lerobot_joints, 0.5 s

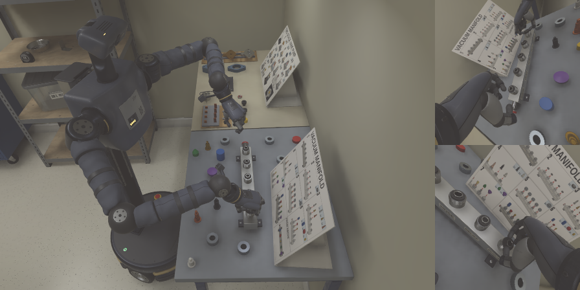R joints 63 37 -65 84 61 -59 12, 644 -147 72, 0 0 -100, 85 53 0, 12, tips 17 28 106, 17 65 108, 6 44 69, -10 41 61, -21 40 55. L joints 82 62 -84 127 63 -62 41, 474 172 153, 0 0 -100, -87 49 0, 20, tips 17 -22 106, 17 -72 107, 6 -43 74, -10 -41 66, -21 -39 60. Torso joints 713. Base. Camera 833 -791 1062, -30 65 -69, 93 35 -7
{"right_j1.pos": 62.8, "right_j2.pos": 36.6, "right_j3.pos": -64.8, "right_j4.pos": 84.1, "right_j5.pos": 60.8, "right_j6.pos": -58.9, "right_j7.pos": 11.6, "right_grip.pos": 12, "right_thumb_x.pos": 17.0, "right_thumb_y.pos": 27.8, "right_thumb_z.pos": 106.0, "right_index_x.pos": 17.5, "right_index_y.pos": 64.8, "right_index_z.pos": 107.7, "right_middle_x.pos": 6.1, "right_middle_y.pos": 43.9, "right_middle_z.pos": 68.6, "right_ring_x.pos": -9.6, "right_ring_y.pos": 40.7, "right_ring_z.pos": 61.2, "right_little_x.pos": -21.3, "right_little_y.pos": 40.5, "right_little_z.pos": 55.3, "left_j1.pos": 82.4, "left_j2.pos": 62.2, "left_j3.pos": -84.4, "left_j4.pos": 127.2, "left_j5.pos": 63.2, "left_j6.pos": -62.0, "left_j7.pos": 41.0, "left_grip.pos": 21, "left_thumb_x.pos": 16.6, "left_thumb_y.pos": -22.3, "left_thumb_z.pos": 105.8, "left_index_x.pos": 16.7, "left_index_y.pos": -71.7, "left_index_z.pos": 107.3, "left_middle_x.pos": 6.3, "left_middle_y.pos": -43.2, "left_middle_z.pos": 73.9, "left_ring_x.pos": -9.9, "left_ring_y.pos": -40.6, "left_ring_z.pos": 65.5, "left_little_x.pos": -21.4, "left_little_y.pos": -39.5, "left_little_z.pos": 59.5, "t1.pos": 713.3, "forward.pos": 0.0, "left.pos": 0.0, "turn_left.pos": 0.0}

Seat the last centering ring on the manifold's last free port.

{"right_j1.pos": 62.8, "right_j2.pos": 36.6, "right_j3.pos": -64.8, "right_j4.pos": 84.1, "right_j5.pos": 60.7, "right_j6.pos": -58.9, "right_j7.pos": 11.6, "right_grip.pos": 22, "right_thumb_x.pos": 16.0, "right_thumb_y.pos": 21.6, "right_thumb_z.pos": 106.0, "right_index_x.pos": 16.5, "right_index_y.pos": 72.8, "right_index_z.pos": 107.5, "right_middle_x.pos": 6.1, "right_middle_y.pos": 43.9, "right_middle_z.pos": 71.6, "right_ring_x.pos": -9.6, "right_ring_y.pos": 40.7, "right_ring_z.pos": 63.2, "right_little_x.pos": -21.4, "right_little_y.pos": 40.5, "right_little_z.pos": 57.3, "left_j1.pos": 82.4, "left_j2.pos": 62.2, "left_j3.pos": -84.4, "left_j4.pos": 127.2, "left_j5.pos": 63.2, "left_j6.pos": -62.0, "left_j7.pos": 41.0, "left_grip.pos": 21, "left_thumb_x.pos": 16.6, "left_thumb_y.pos": -22.4, "left_thumb_z.pos": 105.8, "left_index_x.pos": 17.3, "left_index_y.pos": -71.6, "left_index_z.pos": 108.0, "left_middle_x.pos": 6.3, "left_middle_y.pos": -43.2, "left_middle_z.pos": 74.0, "left_ring_x.pos": -9.9, "left_ring_y.pos": -40.6, "left_ring_z.pos": 65.6, "left_little_x.pos": -20.7, "left_little_y.pos": -39.1, "left_little_z.pos": 59.6, "t1.pos": 713.3, "forward.pos": 0.0, "left.pos": 0.0, "turn_left.pos": 0.0}
